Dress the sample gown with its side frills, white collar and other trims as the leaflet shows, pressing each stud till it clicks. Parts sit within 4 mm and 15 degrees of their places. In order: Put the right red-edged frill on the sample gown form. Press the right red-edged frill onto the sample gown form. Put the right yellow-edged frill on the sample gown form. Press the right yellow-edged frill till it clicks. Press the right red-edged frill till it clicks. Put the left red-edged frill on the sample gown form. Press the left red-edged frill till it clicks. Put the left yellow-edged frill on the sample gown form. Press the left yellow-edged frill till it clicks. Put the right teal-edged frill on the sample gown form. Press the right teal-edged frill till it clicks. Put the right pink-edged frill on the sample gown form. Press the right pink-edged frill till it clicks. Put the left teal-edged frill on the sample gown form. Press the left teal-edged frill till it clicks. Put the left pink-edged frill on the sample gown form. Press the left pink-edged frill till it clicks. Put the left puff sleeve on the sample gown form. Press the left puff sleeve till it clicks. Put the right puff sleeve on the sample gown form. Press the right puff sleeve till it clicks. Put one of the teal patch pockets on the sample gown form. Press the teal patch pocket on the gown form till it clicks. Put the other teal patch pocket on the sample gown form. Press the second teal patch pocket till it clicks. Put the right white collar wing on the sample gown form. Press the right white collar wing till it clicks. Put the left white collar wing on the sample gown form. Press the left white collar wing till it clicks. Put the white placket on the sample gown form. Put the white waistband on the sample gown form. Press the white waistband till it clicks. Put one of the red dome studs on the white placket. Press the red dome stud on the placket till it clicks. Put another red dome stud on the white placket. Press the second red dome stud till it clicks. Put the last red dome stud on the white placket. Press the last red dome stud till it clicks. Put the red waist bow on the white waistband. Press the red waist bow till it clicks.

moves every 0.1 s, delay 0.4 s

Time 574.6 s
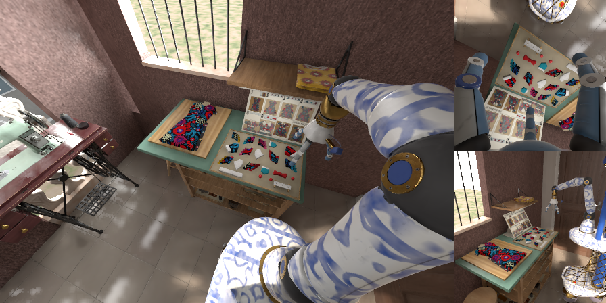C552 R577614341500600500406500535142t500418647i571541647m429541647e552531267 E520552

hold
R500497500
R500490500e500491500
R500482500e500482500
R500476500e500477500
R500475500e500478499
R500475500e500478499
R500478500e500479500
R500482500e500479501
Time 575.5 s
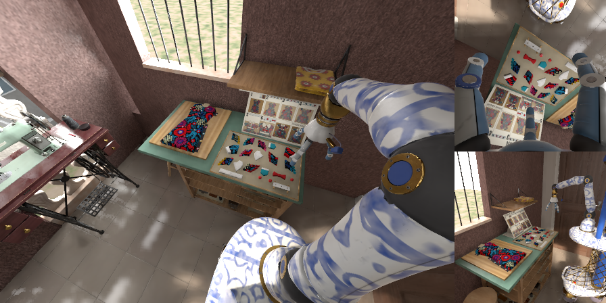C552 R577614341500600500406500535142t500418647i571541647m429541647e552532267 E520552

R500490500e500484502
hold
R500500500
hold
hold
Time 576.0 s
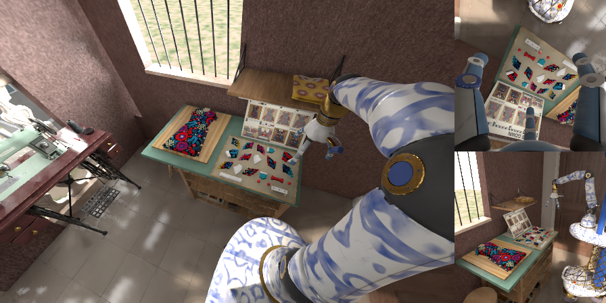C552 R577614341500600500406500535142t500418647i571541647m429541647e552532267 E520552

hold
B500502500
B501506500
B503512500
B505519500
B506525500
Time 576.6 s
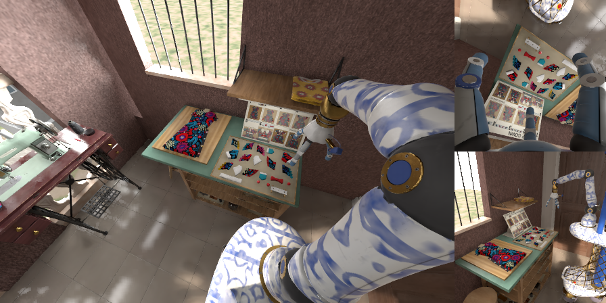C552 R577614341500600500406500535142t500418647i571541647m429541647e552531267 E520552

B507530500
B508536501
B509541501
B510546500
B512550500
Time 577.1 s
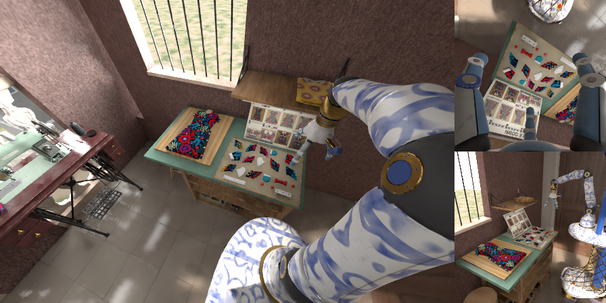C552 R577614341500600500406500535142t500418647i571541647m429541647e552531267 E520552

B513554500
B513558501
B513561501
B514563500
B515564500
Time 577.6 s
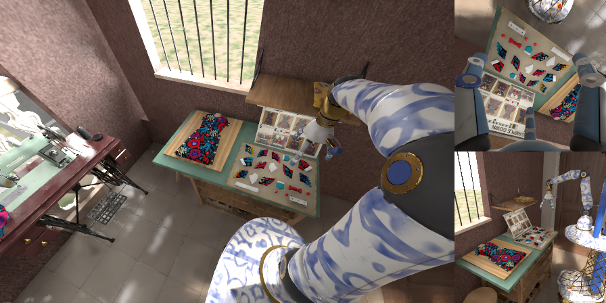C552 R577614341500600500406500535142t500418647i571541647m429541647e552531267 E520552

B515564501
B515566501
B515566500
B515566500
B514563501
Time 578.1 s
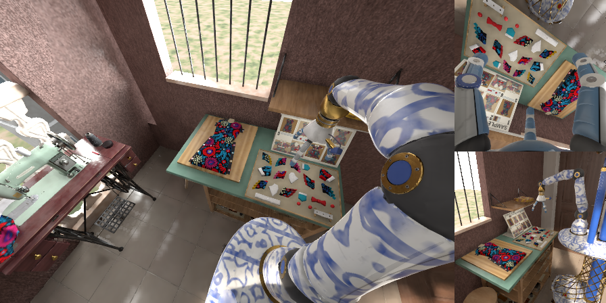C552 R577614341500600500406500535142t500418647i571541647m429541647e552531267 E520552

B514561501
B514559500
B513556500
B512553500
B511549500
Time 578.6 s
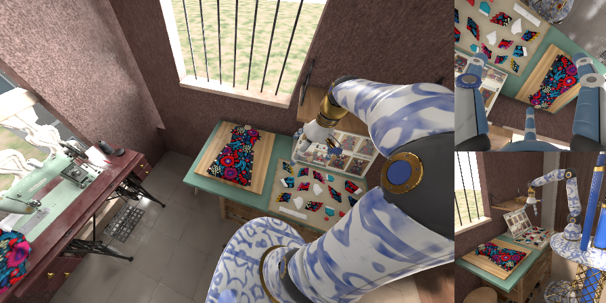C552 R577614341500600500406500535142t500418647i571541647m429541647e552531267 E520552

B510544501
B509539501
B508534500
B506529500
B505522500
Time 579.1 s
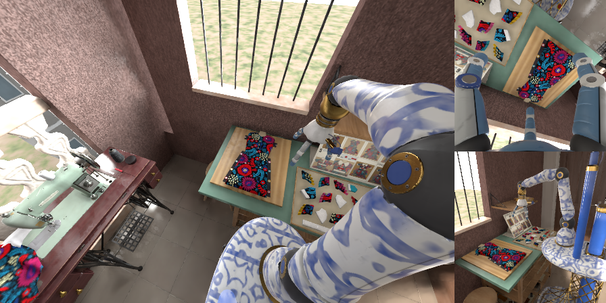C552 R577614341500600500406500535142t500418647i571541647m429541647e552531267 E520552

B504516500
B502511500
hold
hold
hold
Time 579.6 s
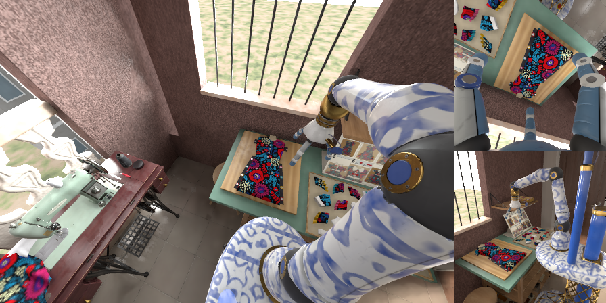C552 R577614341500600500406500535142t500418647i571541647m429541647e552531267 E520552

hold
hold
hold
hold
hold
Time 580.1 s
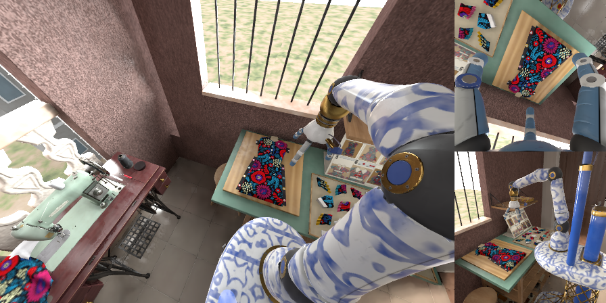C552 R577614341500600500406500535142t500418647i571541647m429541647e552531267 E520552

E498500
E482499
E455499
E431498
E423498
E441498
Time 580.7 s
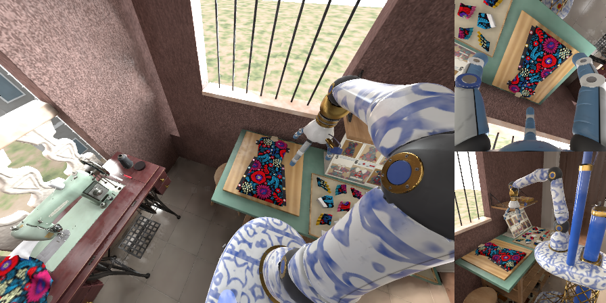C552 R577614341500600500406500535142t500418647i571541647m429541647e552531267 E520552

hold
hold
hold
hold
hold
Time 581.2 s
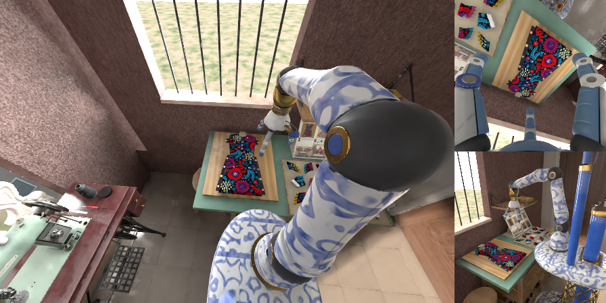C551 R542614359500600500400500506142t500418647i571541647m429541647e540531280 E503552

hold
R505503500t500501500i499500500m501500500
R512506500499501499500t500507500i494497500m506497500
R524512501499503498500t500512500i490494500m510494500
R534518501498504497500t500511500i491494500m509494500
R541522501498505496500t500509499i491495499m509495499
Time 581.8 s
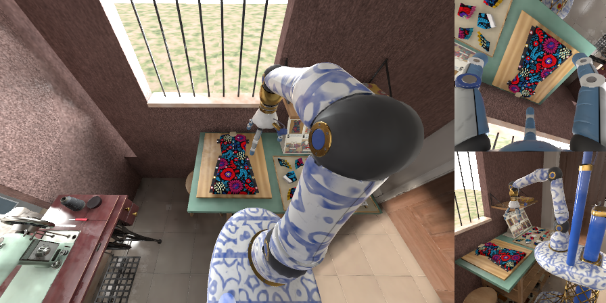C551 R536615361500600500400500501142t500418647i571541647m429541647e538531282 E500552

R544524502498505494500t500506500i491495500m509495500
R545525502498506494500t500505500i490495500m510495500
R545525501497506494500t500505500i490494500m510494500
R545524501498506494500t500507500i490494500m510494500
R546524501498506493500t500508500i490494500m510494500
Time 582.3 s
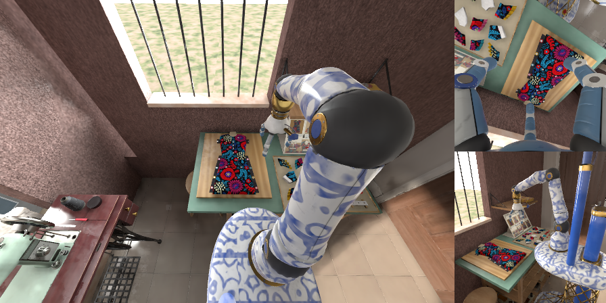C551 R551623361504600497400505507117t500433647i557533647m443533647e540532287 E500552

R545525501498506493500t500508500i491495500m509495500
R545525502498506493500t500508500i496498500m504498500
R545525502499506493500t500508500i497498500m503498500
R546524502499506493500t500508500
R545524502499506493500t500501500i494496499m506496499
